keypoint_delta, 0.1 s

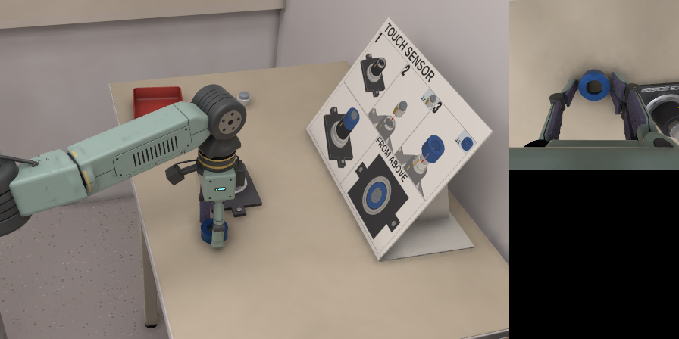R -22 851 939, 0 100 0, -20 0 98, 58. Base. Camera 874, 4 61 79, 100 -6 0

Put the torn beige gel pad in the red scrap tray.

R500466501500500499500500499 B500500500
